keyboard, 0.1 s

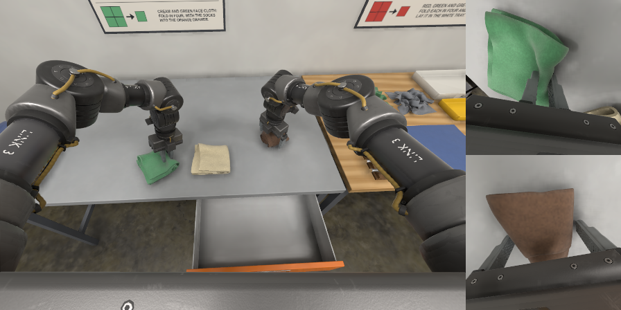R 166 645 560, 7 99 14, 61 7 -79, 108. L -263 644 448, -20 97 -15, 75 25 61, 18. Base. Head 0 54. Camera 1486, 0 81 58, 100 0 0

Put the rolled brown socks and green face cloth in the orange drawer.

L> x9
